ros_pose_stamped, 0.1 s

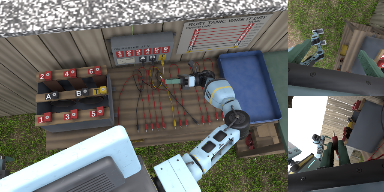R 455 -448 1019, 33 93 14, 52 -5 -85, 12. L 356 317 1101, 0 -1 -100, 93 -36 0, 110. Base. Camera 123 -150 2075, 28 -15 -95, -45 -89 1
right_pose: {position: {x: 0.4550, y: -0.4481, z: 1.0189}, orientation: {x: -0.652, y: -0.062, z: -0.320, w: 0.685}}
right_gripper: {position: 0.0115}
left_pose: {position: {x: 0.3557, y: 0.3174, z: 1.1012}, orientation: {x: 0.826, y: 0.564, z: -0.002, w: 0.003}}
left_gripper: {position: 0.1100}
base: {forward: 0.0000, left: 0.0000, turn_left: 0.000}

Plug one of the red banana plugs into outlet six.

right_pose: {position: {x: 0.4768, y: -0.4700, z: 1.0255}, orientation: {x: -0.655, y: 0.073, z: -0.327, w: 0.678}}
right_gripper: {position: 0.0013}
left_pose: {position: {x: 0.3558, y: 0.3174, z: 1.1012}, orientation: {x: 0.826, y: 0.564, z: -0.001, w: 0.003}}
